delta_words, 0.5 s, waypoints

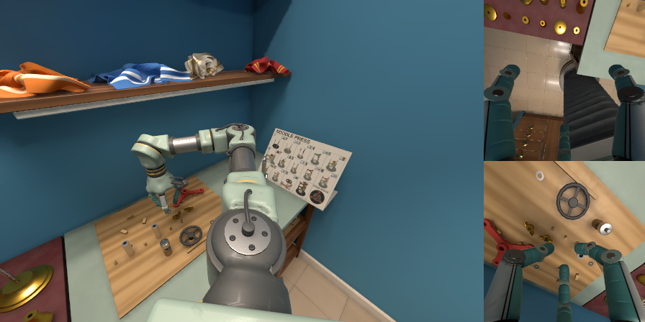R -276 479 448, 1 100 0, -64 0 -77, 38, tips 0 -27 147, 23 14 147, -23 13 146. L -421 308 -20, 0 100 0, 10 0 99, 142, tips 0 82 147, 71 -41 147, -71 -41 147. Base. Head -84 32. Camera 634, 0 53 85, 100 0 0

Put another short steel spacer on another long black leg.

R left 59 down 47 near 37 ccw 3 close 1t500500500i500500500m501500500 L down 1 B500500500
